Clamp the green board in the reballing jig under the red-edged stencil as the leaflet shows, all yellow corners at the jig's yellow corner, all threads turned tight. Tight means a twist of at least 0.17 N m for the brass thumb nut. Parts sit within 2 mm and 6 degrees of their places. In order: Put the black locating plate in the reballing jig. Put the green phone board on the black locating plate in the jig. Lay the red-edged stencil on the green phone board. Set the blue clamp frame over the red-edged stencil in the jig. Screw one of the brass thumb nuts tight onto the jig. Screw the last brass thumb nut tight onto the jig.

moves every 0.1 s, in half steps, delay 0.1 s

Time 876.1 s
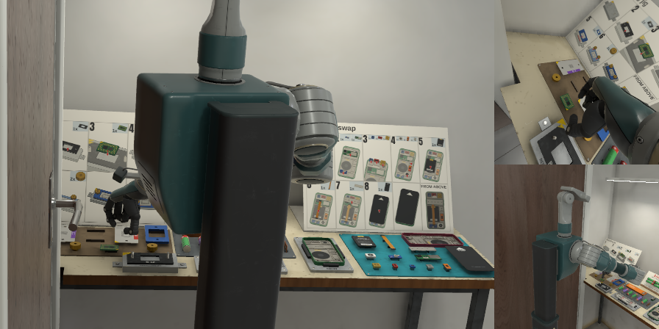C517 R439677678489599493443500582023t517520606i517574608m506543574r490540566l479539560e540621648

R486510506496568510500e458534483
R488510504498552508500
R490510504500534504500
R490512502500518500500
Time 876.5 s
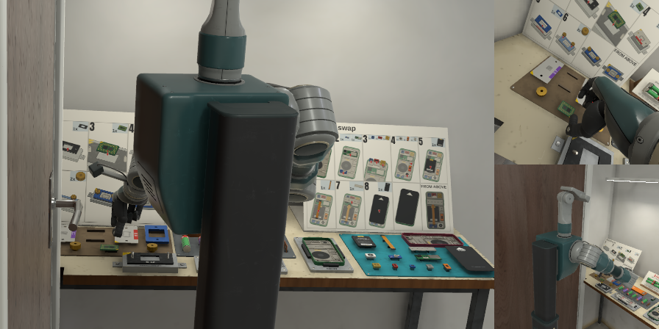C517 R436679680480598497484500599023t517520606i517574608m506543574r490540566l479539560e533627644

R492510500500508500500
R496506500
hold
hold
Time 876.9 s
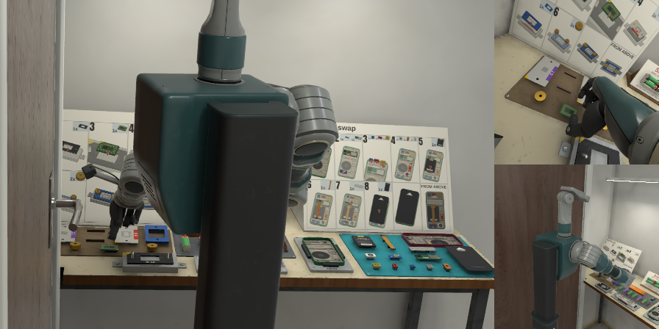C517 R435680681479598498490500599023t517520606i517574608m506543574r490540566l479539560e531628644

hold
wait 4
R496512494
R494526492
R496532494
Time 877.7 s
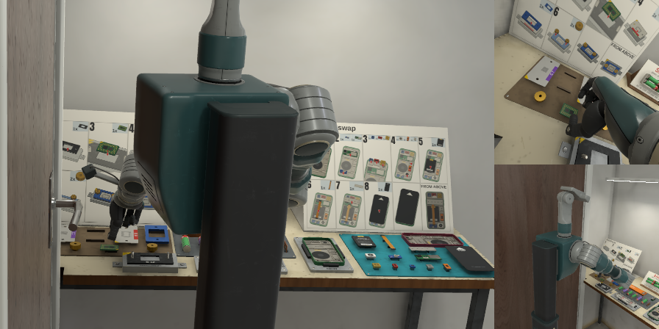C517 R434682680479598498490500599023t517520606i517574608m506543574r490540566l479539560e530629643

R498530498
R500526498
R500520496
R500512496
